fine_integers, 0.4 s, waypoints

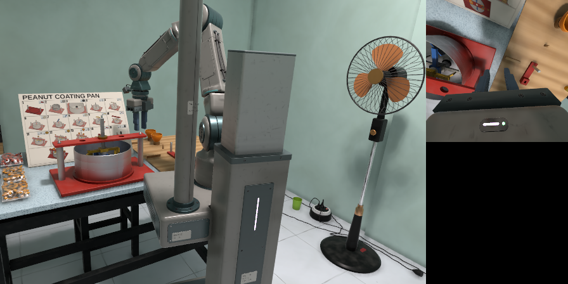R 482 186 157, -1 0 -100, 62 -78 0, 32. Base. Camera -785 360 489, 89 -36 -29, -35 -93 7
48205,18559,15659,-29652,-10338,101,3194,0,0,0

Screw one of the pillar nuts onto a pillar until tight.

51613,5115,13583,-28695,-12783,22,3494,-1,0,3
